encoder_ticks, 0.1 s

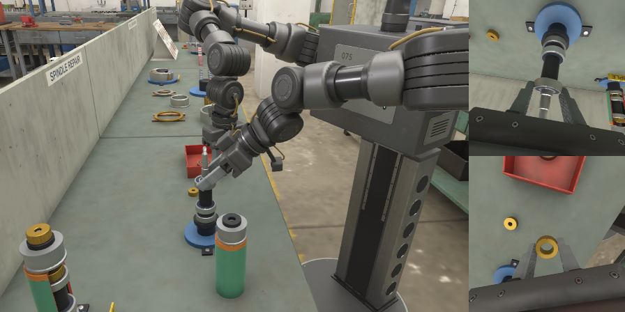R joints 109 21 -115 116 -66 8 89, 459 -152 904, 1 0 -100, -100 -8 -1, 36. L joints 105 16 -109 108 -42 -26 137, 592 -13 974, 55 -45 -70, 63 78 0, 45. Torso joints 681. Base. Camera 909 569 1353, -50 -75 -44, -84 55 2
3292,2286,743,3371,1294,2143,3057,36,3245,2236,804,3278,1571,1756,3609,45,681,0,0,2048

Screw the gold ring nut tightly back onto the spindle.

3356,2282,750,3362,1287,2218,2937,1,3236,2229,798,3260,1569,1771,3601,36,679,0,0,2048
